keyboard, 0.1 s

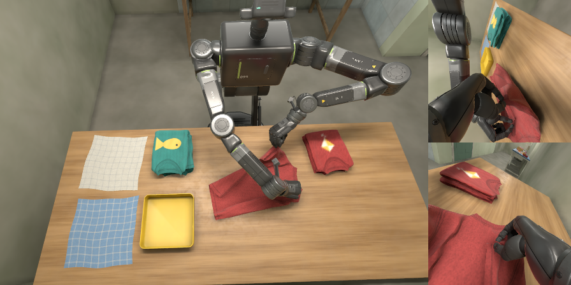R 325 1048 264, 2 98 20, 100 -1 -3, 0, tips 16 40 123, 16 56 124, 7 45 63, -10 43 56, -22 42 51. L 275 939 421, 10 85 -52, 98 0 18, 0, tips 16 -39 123, 17 -54 124, 7 -45 63, -10 -43 56, -22 -42 51. Base. Camera 1074, -1 91 42, 100 1 0

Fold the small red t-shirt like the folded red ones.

R> r4 w2
